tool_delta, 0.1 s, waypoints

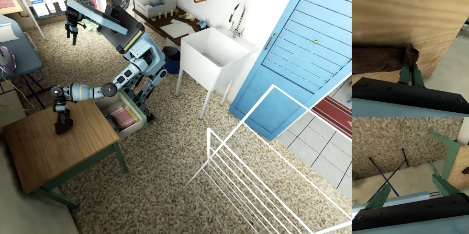R -761 844 1315, -32 91 -26, 63 0 -78, 110. L -659 1037 657, 4 79 -61, 43 -57 -71, 8. Base. Camera 1806, 8 81 59, 100 -10 0

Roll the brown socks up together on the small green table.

R500500500 L501488503488497507498 B500501500
